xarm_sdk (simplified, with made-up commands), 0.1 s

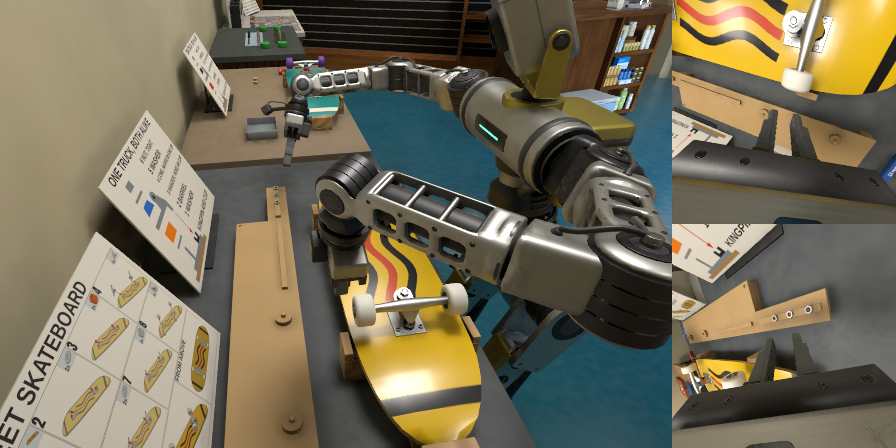R 477 -386 132, 27 50 -82, -1 -85 -53, 24. L 429 207 205, 0 -30 -95, 0 95 -30, 19. Base. Camera 511 703 645, -13 -82 -56, -99 16 -1
right.set_servo_cartesian([477.1, -386.0, 132.1, -147.3, -13.2, -9.1])
right.set_gripper_position(186)
left.set_servo_cartesian([429.0, 207.3, 205.1, -162.4, 0.1, 179.9])
left.set_gripper_position(147)
base.move(0.0, 0.0, 0.0)

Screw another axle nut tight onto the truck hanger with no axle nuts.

right.set_servo_cartesian([478.5, -389.7, 122.2, -140.4, 0.4, -29.3])
left.set_servo_cartesian([429.1, 207.3, 205.1, -162.5, 0.1, 179.9])
